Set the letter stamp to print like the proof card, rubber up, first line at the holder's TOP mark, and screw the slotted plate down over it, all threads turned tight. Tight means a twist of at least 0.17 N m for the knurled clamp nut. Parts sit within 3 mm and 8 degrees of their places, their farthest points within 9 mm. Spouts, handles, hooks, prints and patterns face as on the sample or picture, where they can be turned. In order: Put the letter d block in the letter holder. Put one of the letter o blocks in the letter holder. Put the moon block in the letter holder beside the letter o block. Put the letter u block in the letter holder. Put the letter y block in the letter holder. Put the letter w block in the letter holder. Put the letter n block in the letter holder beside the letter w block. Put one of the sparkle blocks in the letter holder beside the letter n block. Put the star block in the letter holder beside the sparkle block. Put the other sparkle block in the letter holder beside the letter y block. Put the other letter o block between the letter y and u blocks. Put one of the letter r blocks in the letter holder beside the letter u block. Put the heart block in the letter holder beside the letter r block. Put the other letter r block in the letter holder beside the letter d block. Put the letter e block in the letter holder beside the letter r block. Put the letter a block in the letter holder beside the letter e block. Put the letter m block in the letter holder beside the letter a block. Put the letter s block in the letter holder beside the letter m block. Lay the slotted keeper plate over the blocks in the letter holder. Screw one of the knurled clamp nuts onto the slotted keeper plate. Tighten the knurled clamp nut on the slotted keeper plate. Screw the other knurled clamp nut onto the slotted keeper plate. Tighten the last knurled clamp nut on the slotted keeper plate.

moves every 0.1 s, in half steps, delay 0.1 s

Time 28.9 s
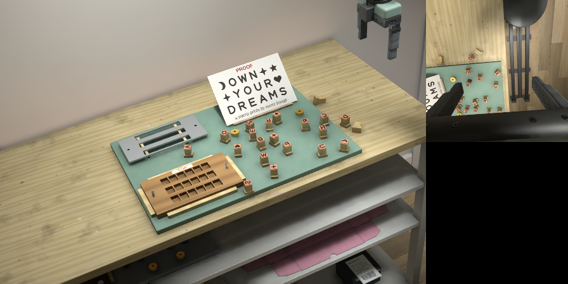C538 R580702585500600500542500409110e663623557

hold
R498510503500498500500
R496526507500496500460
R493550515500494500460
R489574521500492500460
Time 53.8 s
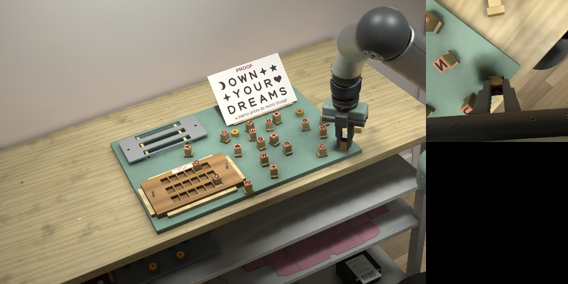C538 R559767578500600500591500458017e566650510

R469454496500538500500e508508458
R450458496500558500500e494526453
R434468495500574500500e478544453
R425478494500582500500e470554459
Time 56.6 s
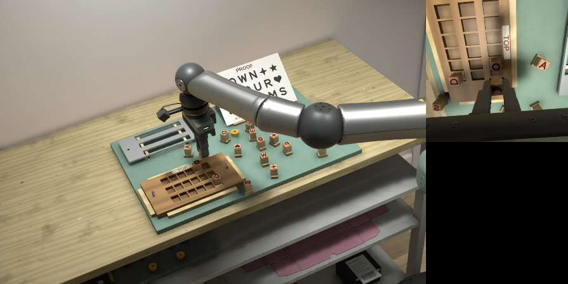C538 R465759568500600500458500591017e536703513

hold
R500514500
R500528500
R499536502
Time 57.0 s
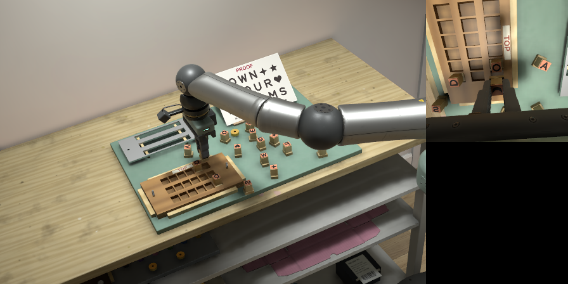C538 R464762568500600500458500591017e536705513

R502532501500502500500
R502528501
R500522500
R500514500
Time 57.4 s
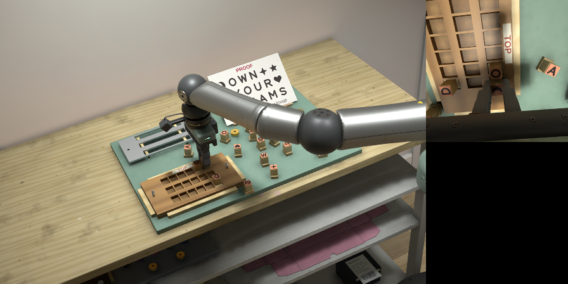C538 R465768568500600500459500591017e536707513

R500506500500500500510
R500502500500500500509
hold
hold
R500496500
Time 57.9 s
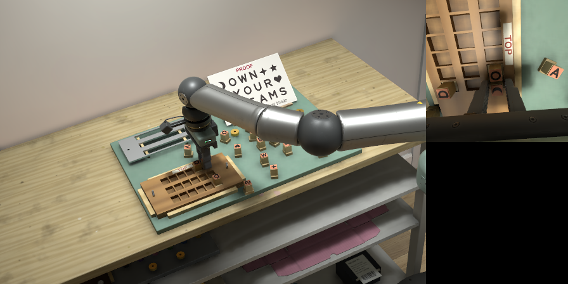C538 R465769568500600500459500591026e536708513

R500480500
R506460499500498500500e503486495
R535448501500486500500
R567446503500474500504
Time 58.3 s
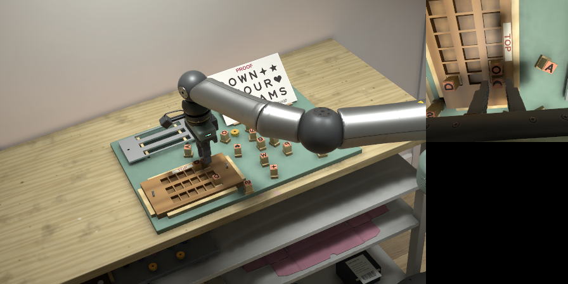C538 R468762568500600500455500589026e537704510

R591458507500460500500e526458441
R603478507500446500500e528470439
R607492508501442498500e527476444
R607498508501442498500e527470455
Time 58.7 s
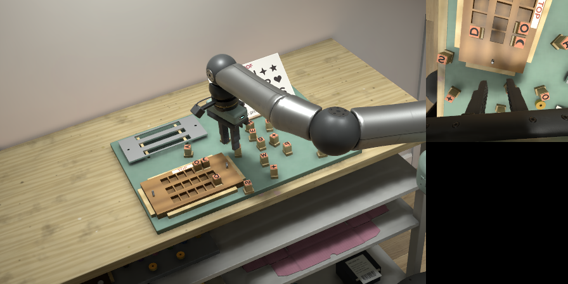C538 R492755570499600500422499563030e543696497

R610506507501440498500e526474460
R610508507501440498500e525476466
R607510508501440498500e525470473
R607514508499440497500e522470481
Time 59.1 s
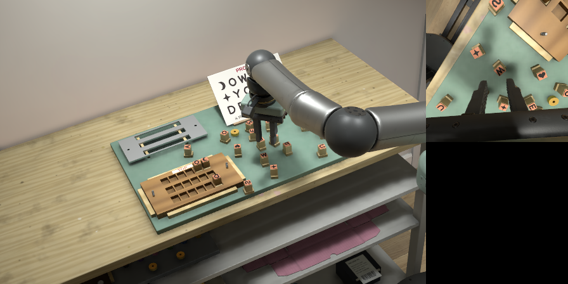C538 R513757572499600500404499528030e549689489

R608518506499440497500e520474484
R604518508501444498500e517474489
R593518508501454498500e512476496
R578518505501466498500e507484500
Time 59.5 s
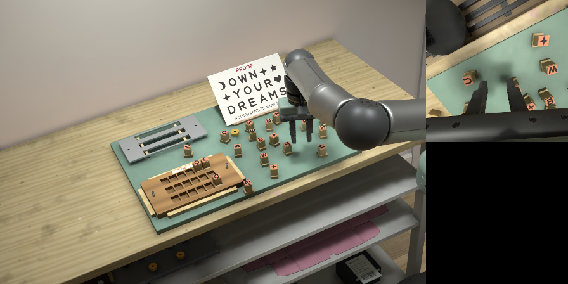C538 R535761574499600500401499487030e553683487

R557514504501482498500e503492502
R537510502e502494504
R518506502e501500503
Re499504502
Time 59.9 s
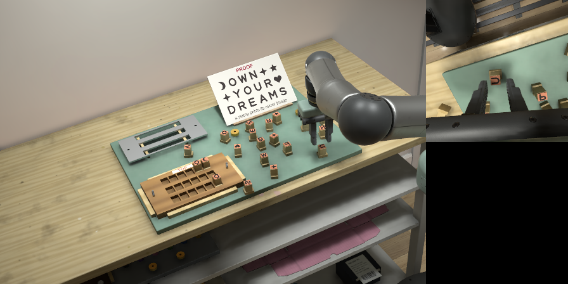C538 R544763574500600500402500479030e554682487

hold
R500500500500500500500
R500502500
R500512500500502500500
R500524500500506500500
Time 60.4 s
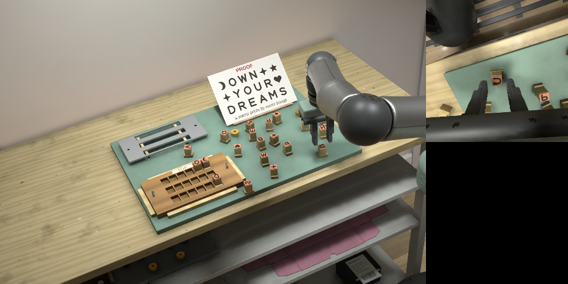C538 R544764574500600500402500480030e553682487

R500530500
R500530500e490518505
R500522500e492516505
R500512500500500500470
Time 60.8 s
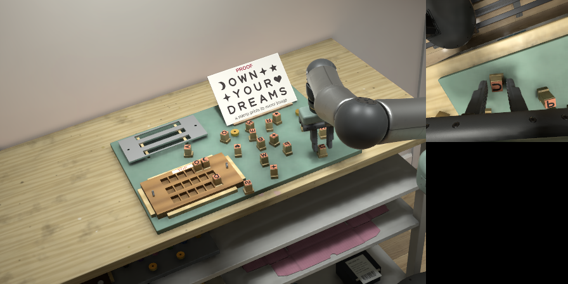C538 R544770574500600500402500482030e551686488

hold
hold
hold
R500498500
R498480499
